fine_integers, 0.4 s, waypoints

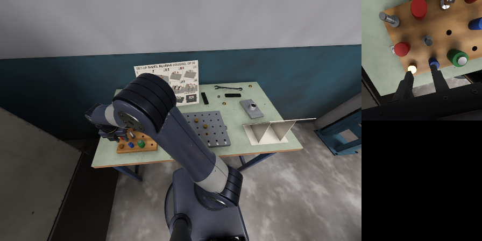R 326 439 101, 0 -1 -100, 0 -100 1, 38. Base. Head -5 55. Camera 12 149 695, 57 -5 -82, -8 -100 0
32603,43890,10102,31342,-69,26,3772,0,0,0,-845,9597

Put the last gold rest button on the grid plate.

31781,46741,5114,31396,-76,25,3772,4,-8,-6,-847,9596
